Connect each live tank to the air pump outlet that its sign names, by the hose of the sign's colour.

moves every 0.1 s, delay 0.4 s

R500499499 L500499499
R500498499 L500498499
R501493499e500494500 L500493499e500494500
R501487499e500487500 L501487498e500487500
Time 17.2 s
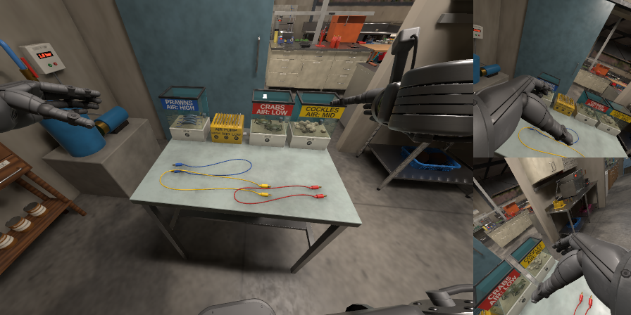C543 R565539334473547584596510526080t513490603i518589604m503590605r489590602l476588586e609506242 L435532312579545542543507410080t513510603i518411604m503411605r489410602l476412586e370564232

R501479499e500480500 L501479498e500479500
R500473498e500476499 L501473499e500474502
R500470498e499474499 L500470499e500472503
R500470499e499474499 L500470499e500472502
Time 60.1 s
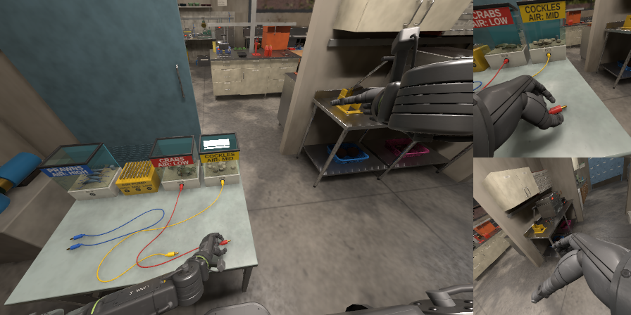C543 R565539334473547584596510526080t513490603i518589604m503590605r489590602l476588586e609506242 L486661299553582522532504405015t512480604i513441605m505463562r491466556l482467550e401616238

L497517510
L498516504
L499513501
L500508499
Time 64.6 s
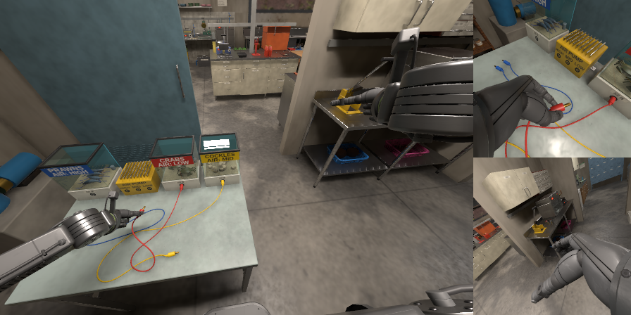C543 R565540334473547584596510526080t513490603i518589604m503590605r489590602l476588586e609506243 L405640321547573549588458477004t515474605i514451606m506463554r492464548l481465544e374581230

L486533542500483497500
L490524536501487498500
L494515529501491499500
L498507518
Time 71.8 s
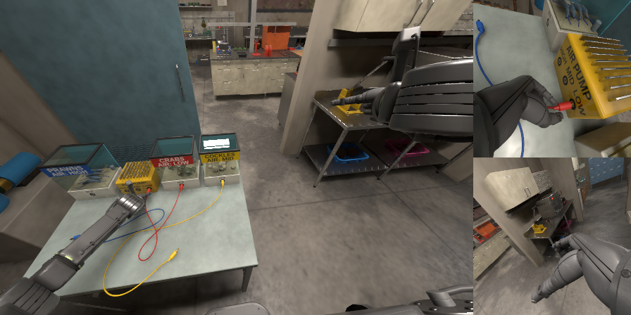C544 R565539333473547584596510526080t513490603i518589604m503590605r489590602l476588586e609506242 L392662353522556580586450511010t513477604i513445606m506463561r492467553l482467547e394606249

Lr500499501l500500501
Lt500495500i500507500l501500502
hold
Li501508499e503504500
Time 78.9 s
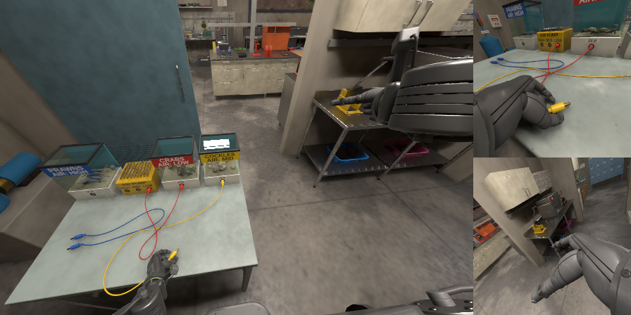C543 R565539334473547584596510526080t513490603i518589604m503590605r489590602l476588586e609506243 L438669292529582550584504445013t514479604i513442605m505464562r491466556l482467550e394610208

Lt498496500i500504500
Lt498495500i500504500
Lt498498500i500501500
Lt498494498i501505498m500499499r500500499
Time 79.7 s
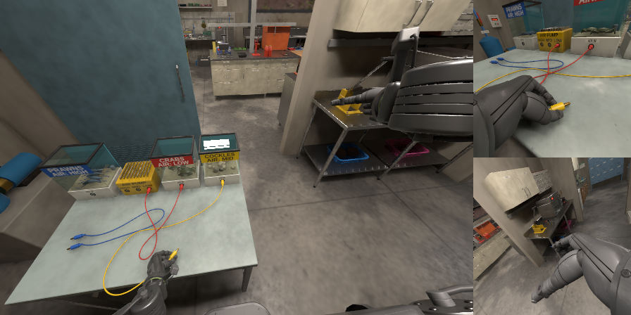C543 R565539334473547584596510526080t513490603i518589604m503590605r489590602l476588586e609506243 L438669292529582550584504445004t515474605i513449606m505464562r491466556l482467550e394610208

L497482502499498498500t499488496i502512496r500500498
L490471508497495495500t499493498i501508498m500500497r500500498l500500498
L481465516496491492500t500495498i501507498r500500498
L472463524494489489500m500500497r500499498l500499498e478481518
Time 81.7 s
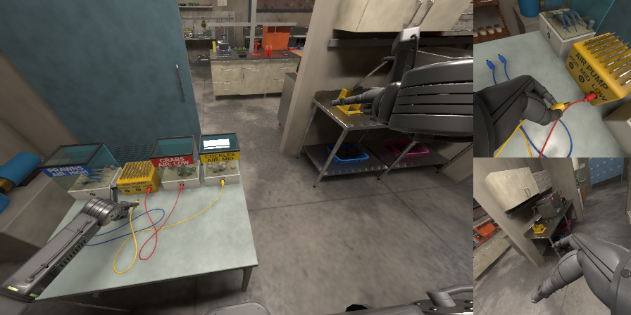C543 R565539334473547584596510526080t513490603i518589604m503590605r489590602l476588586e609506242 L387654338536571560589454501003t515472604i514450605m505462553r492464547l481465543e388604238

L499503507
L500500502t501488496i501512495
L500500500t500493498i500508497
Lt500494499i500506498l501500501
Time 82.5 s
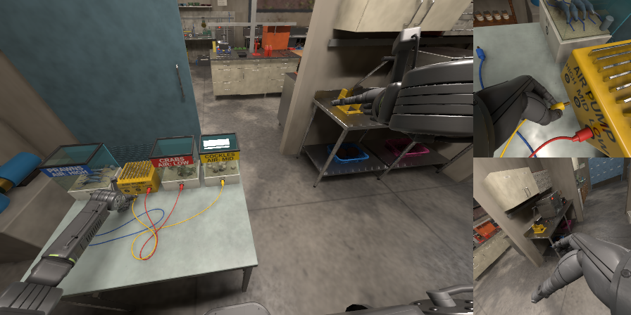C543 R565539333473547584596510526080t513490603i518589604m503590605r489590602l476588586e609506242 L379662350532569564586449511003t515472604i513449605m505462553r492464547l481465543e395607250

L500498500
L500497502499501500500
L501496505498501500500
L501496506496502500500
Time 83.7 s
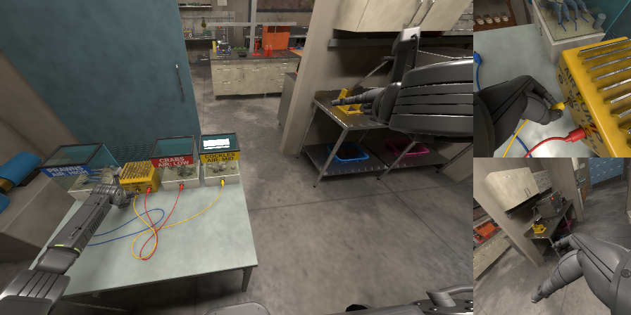C544 R565539333473547584596510526080t513490603i518589604m503590605r489590602l476588586e609506242 L379661353534572560586450511004t515472605i513449605m506462554r492464548l482465543e397605255

L499500501501502500500t500490497i502511497
L499500503501503500500t500488496i502512496
L499499505t501487496i502513496m500500499
L500499506501501500500t502484494i503516494r500500499
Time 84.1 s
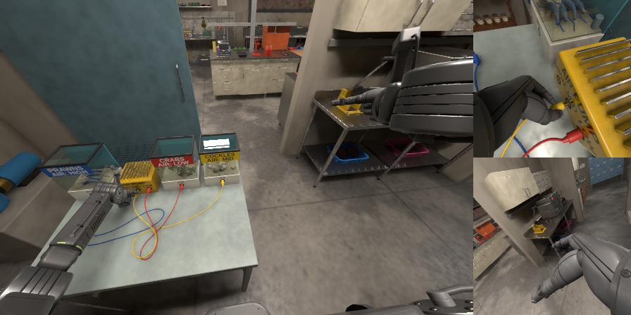C543 R565539333473547584596510526080t513490603i518589604m503590605r489590602l476588586e609506242 L379661354534572560586450511004t515472605i513449605m506462554r492464548l482465543e397605256

L501499506t503482493i503519492
L501499505t504480492i504521491l500500499
Lt505478491i505524489
Lt506476489i506526487
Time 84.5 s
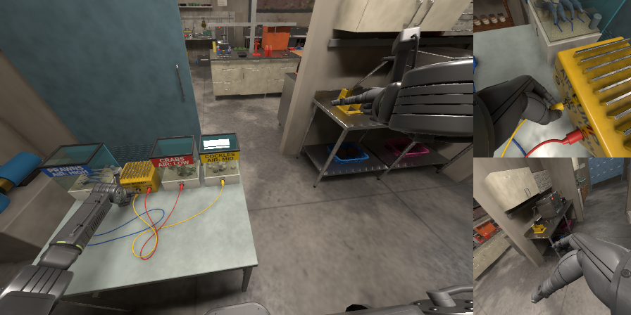C543 R565539334473547584596510526080t513490603i518589604m503590605r489590602l476588586e609506242 L379661355535572560586450509003t513472604i513449605m506462553r492464548l482465543e397604258

Lt506474488i506527486
hold
hold
L502499504
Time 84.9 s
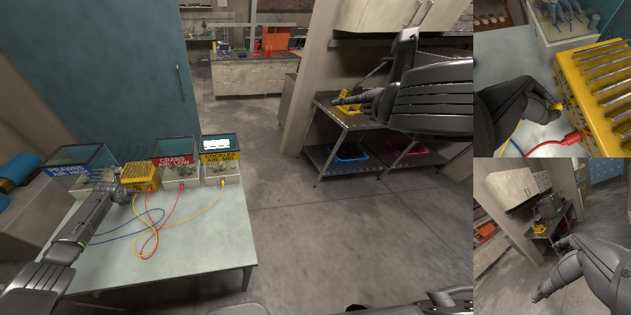C543 R565539334473547584596510526080t513490603i518589604m503590605r489590602l476588586e609506243 L378661356535572560586450509002t512470604i513449605m506462553r492464547l482465543e398604259

L503499504
hold
L501500502
L500499502
L499499502
L499498502
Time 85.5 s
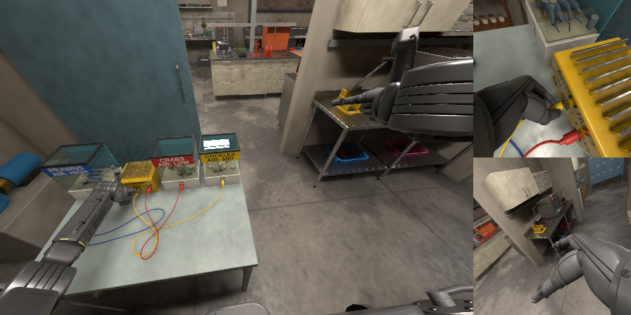C543 R565539334473547584596510526080t513490603i518589604m503590605r489590602l476588586e609506243 L379661356535572560586450509002t514470604i513449605m506462553r492464547l482465543e398604259

L500497502
L501498503
Lt506475488
hold
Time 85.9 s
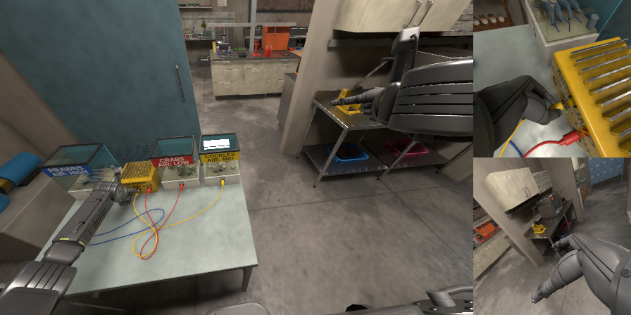C543 R565539334473547584596510526080t513490603i518589604m503590605r489590602l476588586e609506243 L378661356536572560586450509002t513471604i513450605m506462553r492464547l482465543e398604259

hold
hold
L500499500t505480492i504521491
L500500498t501493498i501507498
L500500497t500501500i500499500
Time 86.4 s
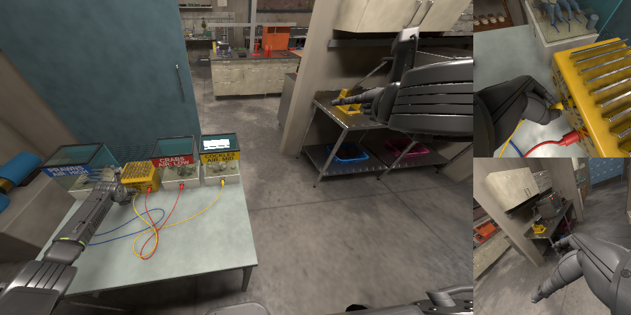C543 R565539334473547584596510526080t513490603i518589604m503590605r489590602l476588586e609506243 L378661357536572560586450509002t514470604i513450605m506462553r492464547l482465543e398604259

L500500497501500500500t500501500i500499500
L501501493507496501500t500501500i500499500
L503502489513491502500t500502500i500498500
L504503485518487502500i500498500e499516468
L505502486518487502500t500502500e503517470
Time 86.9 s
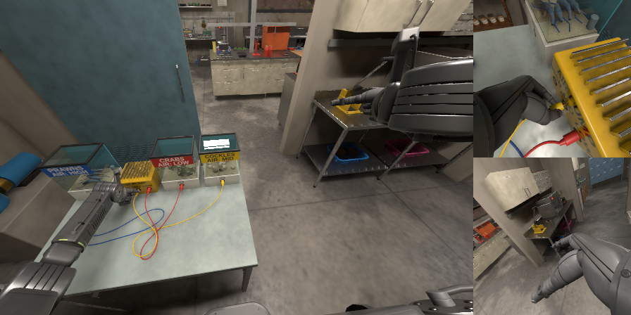C543 R565539334473547584596510526080t513490603i518589604m503590605r489590602l476588586e609506242 L378661356536571560586450509004t514472604i513448606m506462553r492464547l482465543e397605257

L504501490513491501500m500501502r500500501l500501502e503512480
L503501495507495501500t499501500m500502504r500501503
Lt499501500m500501506l500501505
Lm500500504r500502505l500500503
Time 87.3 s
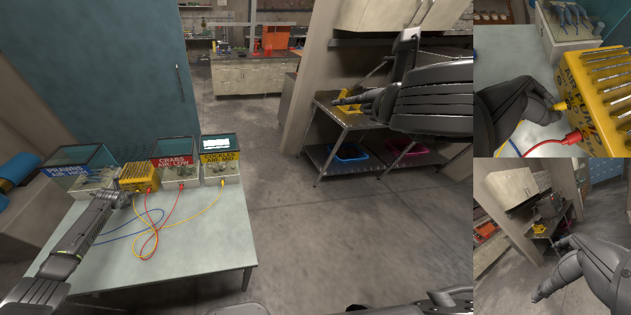C544 R565539333473547584596510526080t513490603i518589604m503590605r489590602l476588586e609506242 L379662353527562574586450510007t514474604i513446606m506462553r492464547l482465543e397609248

Lm500500502r500500503l500500502
Lt500497500i500504500m500499504r500501505l501501503
Lt499495500i500506500
L499500499t500495500i501506500
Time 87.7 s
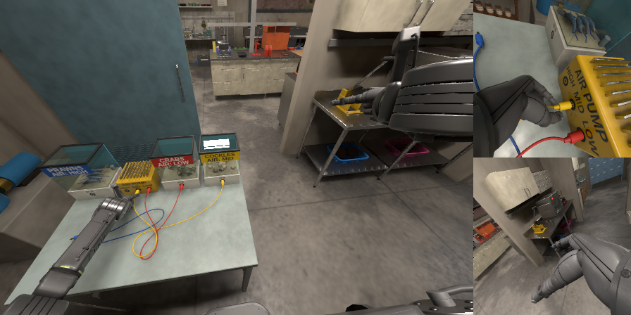C544 R565539334473547584596510526080t513490603i518589604m503590605r489590602l476588586e609506242 L379662351521555581586450511008t513476604i513445606m506464558r492465550l482466546e398611245

Lt500495500i501507500l500500501
Lt500495500i501506500
Lt500495500
Lt501496499i501506498
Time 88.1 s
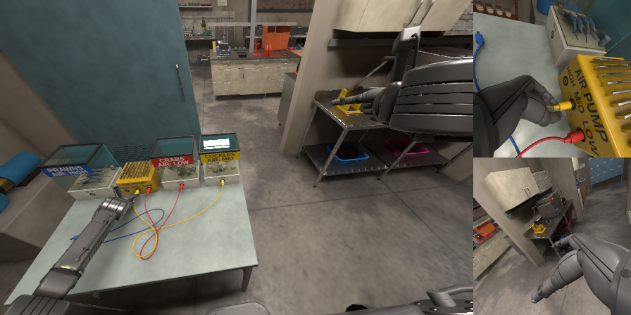C543 R565539333473547584596510526080t513490603i518589604m503590605r489590602l476588586e609506242 L380662351521555581586450511003t513473605i513449606m506463562r492467555l482467549e398611245

Lt501492497i501510496m500500498r500500498l500500499
Lt501488495i502514494m500500497l500500498
Lt501490497i502512496r500500497l501500498
Lt500493498i501508498m500500497l501500498
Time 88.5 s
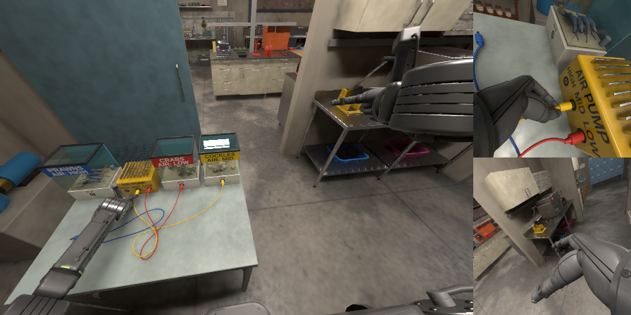C543 R565539334473547584596510526080t513490603i518589604m503590605r489590602l476588586e609506242 L379662351521555580586450511000t513470605i514453607m506463562r492467556l482467550e398611245

L501498501r500500498l500500498
L501498502m500500497r500500498l500500498
L501497504t501492498i502509497
L501497506t501491497i502511496m500500498r499499498l500499499
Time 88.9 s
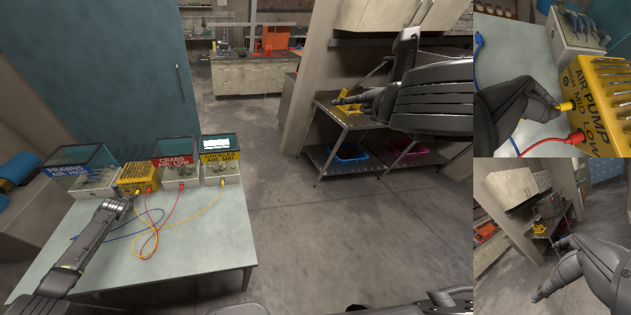C543 R565539334473547584596510526080t513490603i518589604m503590605r489590602l476588586e609506242 L379662351521555580586450511000t513469605i514454606m506463559r492467553l483467548e398611245

L502498508t501489497i502512496m500500498l500499499
L502498510t502488496i502513495r500499498l500499498
L502498511t502487496i502515495m500499498r500499498
L502498512t502487496i503516494
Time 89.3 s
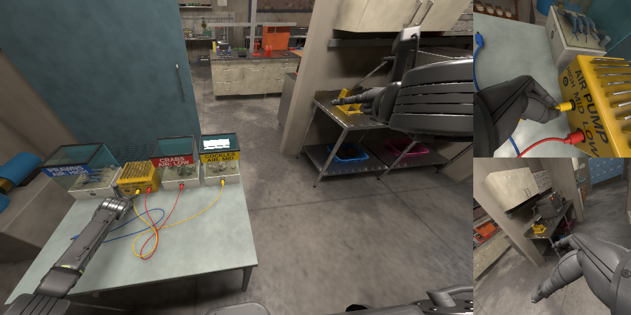C543 R565539334473547584596510526080t513490603i518589604m503590605r489590602l476588586e609506243 L379661352521556580586450512000t512470605i514454606m506463556r492467551l482467546e398611246

L502498513r500499498l500499499
L503499514t503487496i503517494m500500499
Lr500499499l500499499
hold
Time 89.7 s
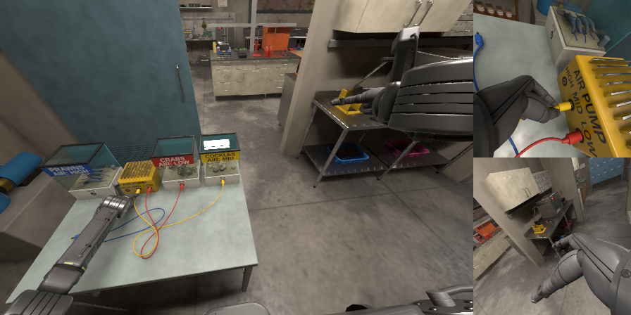C543 R565539334473546584596510526080t513490603i518589604m503590605r489590602l476588586e609506244 L380661354521556580586450512000t511468604i513453606m506462554r492465549l482466544e399611249

hold
hold
L502498504t502489496i502515494m500500501
L500497497t501498499i500505498m500501504r500501501l500500502
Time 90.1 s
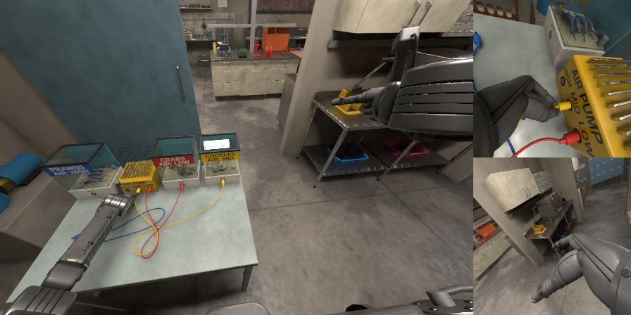C543 R565539334473546584596510526080t513490603i518589604m503590605r489590602l476588586e609506244 L380662355521556580586450513000t512468605i514453606m506462553r492464547l482465543e400611250

L499491489500502500500t501509500i499493499m500500505r500502506l501503504
L499484481499505500500t501512500i499487499m500501507r500502507l501502506
L500478471498510501500t501512500i500489498m500501506e473484469
L502476463496515502500t500506500i500494499m500501503r500499503l500500503e467477464
L504477458495518503500i500499500m499500502r500500502e465470462
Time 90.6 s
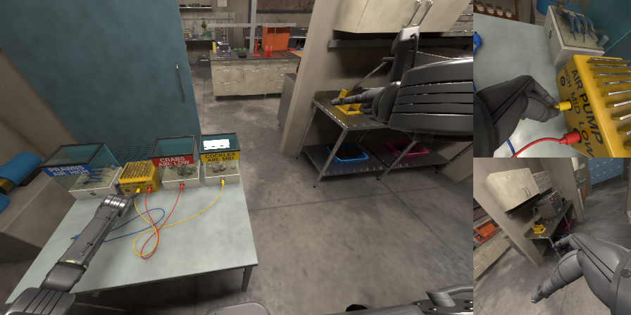C543 R565539334473547584596510526080t513490603i518589604m503590605r489590602l476588586e609506243 L380661353521556580586450512000t512468605i513452607m506463555r492465548l482465544e399611247

L505479457494520504500e465464463
L507479457493521504500
L508479457493522505500i500501500
L508478456494522506500
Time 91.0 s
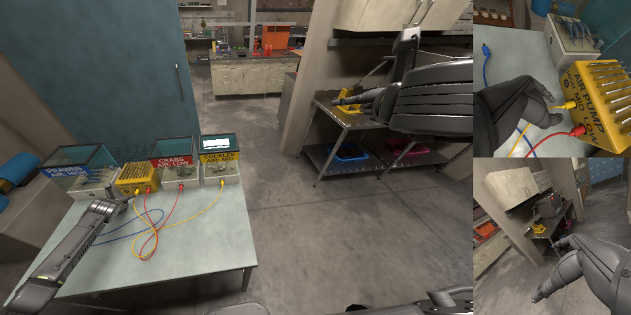C543 R565539333473546584596510526080t513490603i518589604m503590605r489590602l476588586e609506242 L380654343530559575588452503015t513480604i513441605m506464561r492466555l482467549e388605234

L508478455494521507500
L508477455495521507500
L508478457495520508500
L509479464496519507500
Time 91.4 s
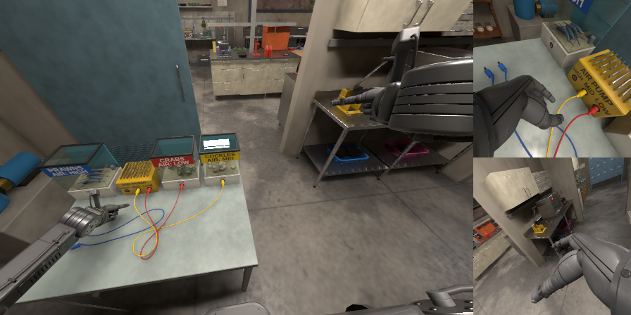C543 R565539334473547584596510526080t513490603i518589604m503590605r489590602l476588586e609506242 L382647328543566562589457485015t513480604i513441605m505464562r492466556l482467550e377589222

L510481471496516506500
L507487480497511503500
hold
hold
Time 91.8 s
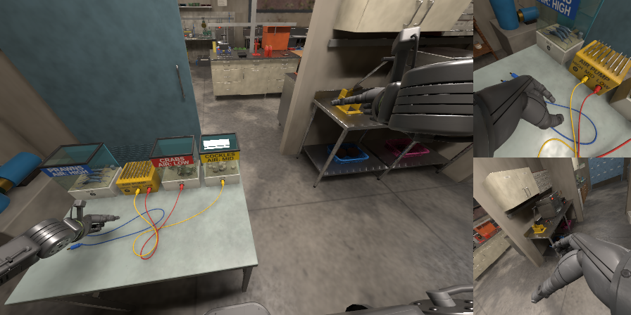C543 R565539334473546584596510526080t513490603i518589604m503590605r489590602l476588586e609506243 L385640313549574547587464466015t513480604i513441605m505464562r492466556l482467550e369561220

hold
hold
hold
B500503500
